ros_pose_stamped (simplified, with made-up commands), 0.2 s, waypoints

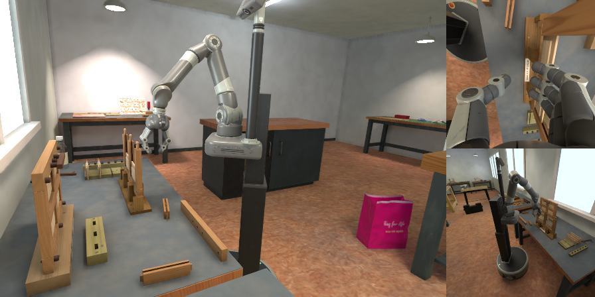R 412 167 262, 11 8 -99, 86 50 13, 37, tips 0 -31 176, 30 29 178, 0 29 178, -30 29 178. Base. Camera -32 1397 567, 8 -97 -22, -99 -9 5
pose: {position: {x: 0.4119, y: 0.1665, z: 0.2615}, orientation: {x: 0.496, y: 0.866, z: 0.060, w: 0.026}}
gripper: {position: 0.0371}
thumb: {thumb_x: 0.0000, thumb_y: -0.0313, thumb_z: 0.1761}
index: {index_x: 0.0303, index_y: 0.0289, index_z: 0.1783}
middle: {middle_x: 0.0000, middle_y: 0.0291, middle_z: 0.1780}
ring: {ring_x: -0.0303, ring_y: 0.0291, ring_z: 0.1778}
base: {forward: 0.0000, left: 0.0000, turn_left: 0.000}

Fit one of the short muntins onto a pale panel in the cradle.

pose: {position: {x: 0.3675, y: 0.2173, z: 0.1983}, orientation: {x: 0.517, y: 0.855, z: 0.047, w: 0.022}}
gripper: {position: 0.0372}
thumb: {thumb_x: 0.0000, thumb_y: -0.0314, thumb_z: 0.1761}
index: {index_x: 0.0303, index_y: 0.0290, index_z: 0.1782}
middle: {middle_x: 0.0000, middle_y: 0.0292, middle_z: 0.1779}
ring: {ring_x: -0.0303, ring_y: 0.0292, ring_z: 0.1777}
